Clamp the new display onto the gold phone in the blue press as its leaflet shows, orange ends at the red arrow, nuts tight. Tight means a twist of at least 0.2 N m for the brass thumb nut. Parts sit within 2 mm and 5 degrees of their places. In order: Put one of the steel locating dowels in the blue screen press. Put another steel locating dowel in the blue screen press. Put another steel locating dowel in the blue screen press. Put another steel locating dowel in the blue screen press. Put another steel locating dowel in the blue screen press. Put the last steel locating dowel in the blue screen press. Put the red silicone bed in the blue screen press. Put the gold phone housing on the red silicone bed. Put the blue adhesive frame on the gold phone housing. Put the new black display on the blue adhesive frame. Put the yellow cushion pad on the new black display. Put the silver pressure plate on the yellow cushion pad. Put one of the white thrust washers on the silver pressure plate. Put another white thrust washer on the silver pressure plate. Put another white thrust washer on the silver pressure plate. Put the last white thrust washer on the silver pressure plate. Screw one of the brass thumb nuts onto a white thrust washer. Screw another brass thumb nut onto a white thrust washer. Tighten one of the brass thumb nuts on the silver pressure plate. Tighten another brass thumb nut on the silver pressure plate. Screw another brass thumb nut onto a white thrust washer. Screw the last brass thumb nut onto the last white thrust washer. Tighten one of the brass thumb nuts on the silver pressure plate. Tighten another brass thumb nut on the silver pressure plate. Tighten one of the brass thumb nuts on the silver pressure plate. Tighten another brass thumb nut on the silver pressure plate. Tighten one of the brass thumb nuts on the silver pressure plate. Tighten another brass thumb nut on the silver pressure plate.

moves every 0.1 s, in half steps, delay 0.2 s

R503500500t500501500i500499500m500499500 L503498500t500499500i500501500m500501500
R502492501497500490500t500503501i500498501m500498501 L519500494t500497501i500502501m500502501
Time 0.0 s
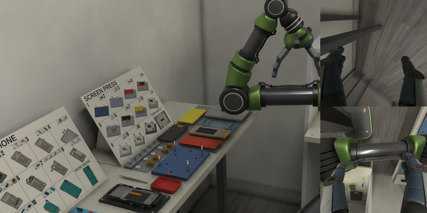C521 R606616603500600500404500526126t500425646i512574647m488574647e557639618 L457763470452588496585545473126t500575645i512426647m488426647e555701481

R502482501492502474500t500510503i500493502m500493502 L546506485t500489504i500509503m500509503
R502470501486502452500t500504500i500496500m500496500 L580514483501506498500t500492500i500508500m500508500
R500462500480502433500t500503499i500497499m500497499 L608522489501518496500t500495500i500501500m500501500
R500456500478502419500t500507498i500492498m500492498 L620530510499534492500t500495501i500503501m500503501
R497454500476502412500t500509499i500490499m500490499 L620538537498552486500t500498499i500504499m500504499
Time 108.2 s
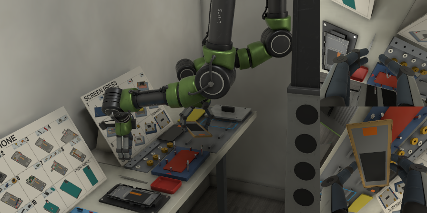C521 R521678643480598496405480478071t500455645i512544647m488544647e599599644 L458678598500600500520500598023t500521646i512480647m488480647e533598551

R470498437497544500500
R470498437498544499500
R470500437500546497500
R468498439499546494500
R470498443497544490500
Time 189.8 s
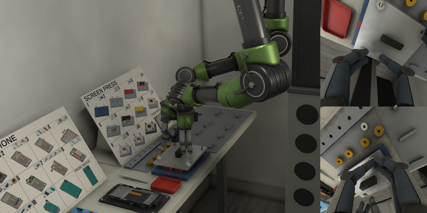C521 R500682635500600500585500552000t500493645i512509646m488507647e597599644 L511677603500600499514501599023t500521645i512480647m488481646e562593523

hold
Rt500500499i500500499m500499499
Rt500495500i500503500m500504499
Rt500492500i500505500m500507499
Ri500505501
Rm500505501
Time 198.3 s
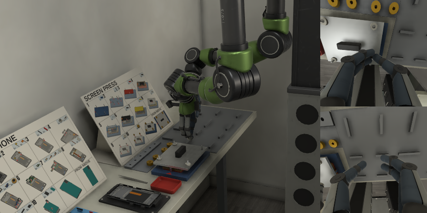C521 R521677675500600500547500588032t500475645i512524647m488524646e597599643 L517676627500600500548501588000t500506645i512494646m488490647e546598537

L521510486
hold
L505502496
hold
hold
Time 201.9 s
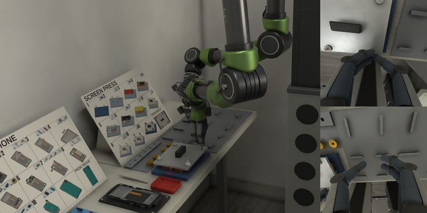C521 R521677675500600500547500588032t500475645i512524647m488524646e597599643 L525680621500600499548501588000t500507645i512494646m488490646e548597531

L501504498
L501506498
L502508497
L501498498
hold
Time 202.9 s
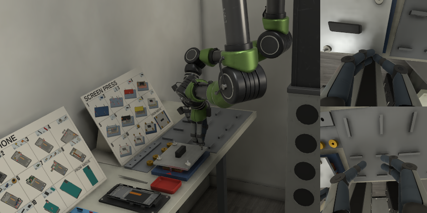C521 R521677675500600500547500588032t500475645i512524647m488524646e597599643 L525681622500600500548501588000t500507645i512495646m488490646e548597531

L502492497
L502490497
Lm500501500
Li500501500m500501500
Lt500499500m500501500
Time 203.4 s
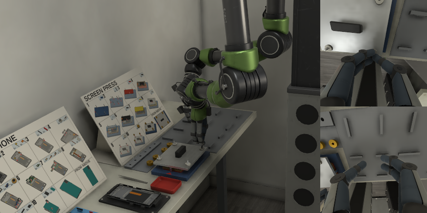C521 R521677675500600500547500588032t500475645i512524647m488524646e597599643 L525680621500600500548501588000t500505645i512495646m488491646e548597530

Lm500501500
Lt500498499i500502499m500501500
Lm500501500
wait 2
L503504500503500500500
hold
L503506500
hold
L501504498
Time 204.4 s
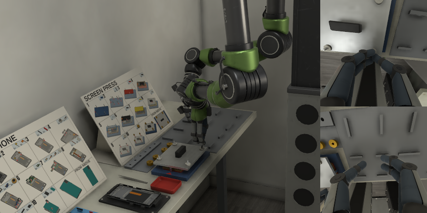C521 R521677675500600500547500588032t500475645i512524647m488524646e597599643 L525680622500600501548499588000t500505644i512495646m488493646e548597530

L501504498
L501506498
L502506501
L502506501
L502506501
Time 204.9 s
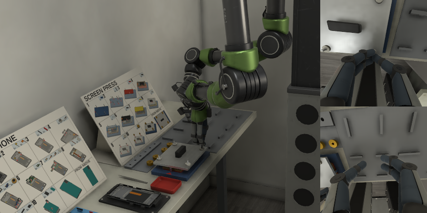C521 R521677675500600500547500588032t500475645i512524647m488524646e597599643 L525681622500600501548500588000t500505644i512495646m488493646e548597530

L501506498
hold
L501502498
hold
hold
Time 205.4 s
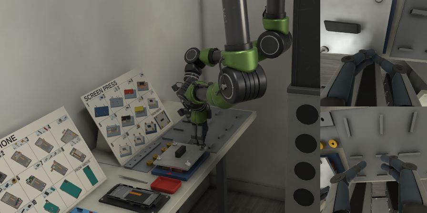C521 R521677675500600500547500588032t500475645i512524647m488524646e597599643 L525683622500600501548499588000t500505644i512495646m488493646e548597531

hold
hold
Lt500502500i500499500m500499500
Lt500507501i500495501m500496501
Lt500510501i500492501m500493501
hold
Li500495500
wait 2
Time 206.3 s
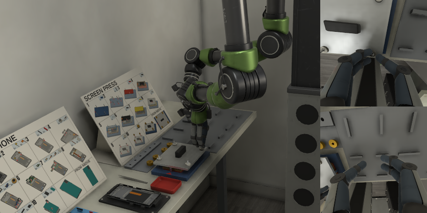C521 R521677675500600500547500588032t500475645i512524647m488524646e597599643 L525683622500600501548499588010t500514645i512488647m488487647e548597531

Lt500504500i500496500m500496500
Lt500505500i500495500m500495500
hold
hold
L501498498
L501486498
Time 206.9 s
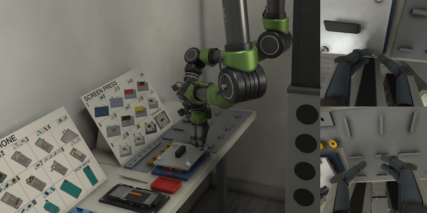C521 R521677675500600500547500588032t500475645i512524647m488524646e597599643 L525683622500600501548499588021t500519645i512482647m488482647e548597531

L497474498500502500500t500501500i500499500m500499500
L475468496500510500500
L446470492500518500500t500502500i500498500m500498500
L413480490500528500500
L388486486499534502500t500502500i500497500m500498500
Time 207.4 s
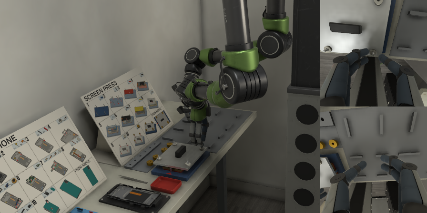C521 R521677675500600500547500588032t500475645i512524647m488524646e597599643 L523679621500600501551499586023t500521645i512481647m488480647e549597532

L372494484497540500500i500498500
L366496482497542500500t500502500i500498500m500498500
L368502483497542500500t500502500
L374510485499540502500t500502500i500498500m500498500
L391530486499534502500
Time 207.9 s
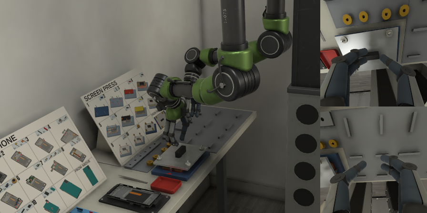C521 R521677675500600500547500588032t500475645i512524647m488524646e597599643 L501677619500600501569499572028t500523645i512478647m488478647e544599544

L413546490499528502500
L443552492499518502500
L471548496499510502500
L490536497
L497522498500502500500
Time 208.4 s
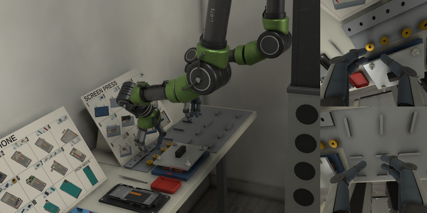C521 R521677675500600500547500588032t500475645i512524647m488524646e597599642 L478683617500600500584500554031t500525645i512476647m488476647e528597558

L498512499
hold
hold
hold
hold
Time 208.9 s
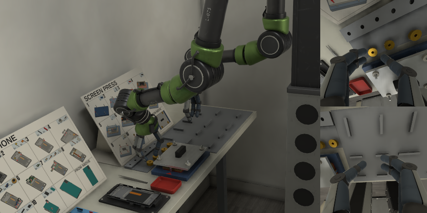C521 R521677675500600500547500588032t500475645i512524647m488524646e597599642 L477689617500600500586500552032t500525645i512476647m488476647e524596561

L501514498
L501526498
L501532498
L500526500
L498518499499500502500
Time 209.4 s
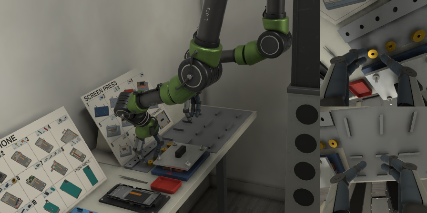C521 R521677675500600500547500588032t500475645i512524647m488524646e597599642 L477693617500600500586500552032t500525645i512476647m488476647e522596562

L501512498
L501508498
hold
hold
hold
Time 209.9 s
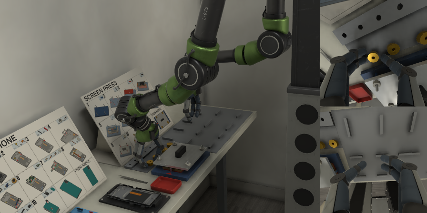C521 R521677675500600500547500588032t500475645i512524647m488524646e597599642 L476696617500600500586501552032t500525645i512476647m488476647e521595563

Lt500496500i500505500m500505500
Lt500489500i500511500m500506500
Lt500493500i500506500m500506500
Lt500495500i500506500m500506500
Lt500498499i500503499m500503499
Lt500494498i500505498m500505498
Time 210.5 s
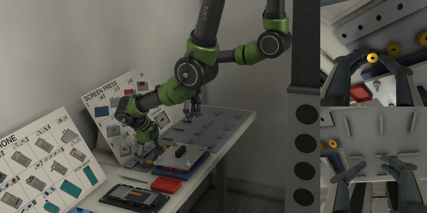C521 R521677675500600500547500588032t500475645i512524647m488524646e597599642 L476696617500600500586501552019t500518646i512483647m488481648e520595563

Lt500491496i500507497m500507497
Lt500490496
Lm500507498
Li500507498m500508497
hold
hold
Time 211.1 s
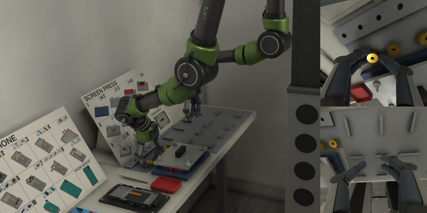C521 R521677675500600500547500588032t500475645i512524647m488524646e597599642 L476696617500600500586501552017t500517645i512484647m488482647e520595563

L501492498
L502482497
L502458497500494500500
L505434496500486500500
L508426493500472500500
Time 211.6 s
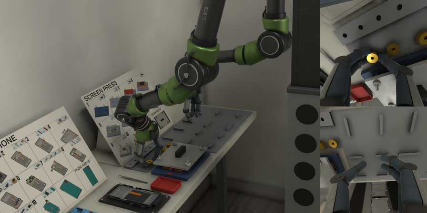C521 R521677675500600500547500588032t500475645i512524647m488524646e597599642 L476694617500600500586501552017t500517645i512484647m488482647e522596562

L510432490500460500500
L511448488500454500500
L510462490501450498500
L510474490500450500500
L510482490500450500500
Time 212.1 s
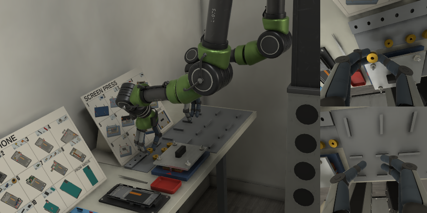C521 R521677675500600500547500588032t500475645i512524647m488524646e597599642 L478681616500600499570501571017t500517645i512484647m488482647e533598554

L513486490502450501500
L513490490502450501500
L512492491502450501500
L510496490500450500500
L510498490500450500500
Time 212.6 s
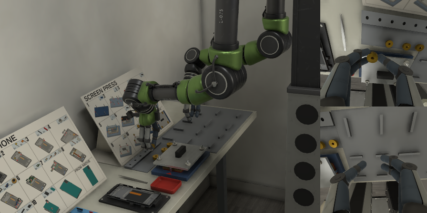C521 R521677675500600500547500588032t500475645i512524647m488524646e597599643 L479677614500600500543500591017t500517645i512484647m488482647e540599549

L510498490500450500500
L512498491502450501500
L513500490502450501500
L513500490502450501500
L513502490500450500500
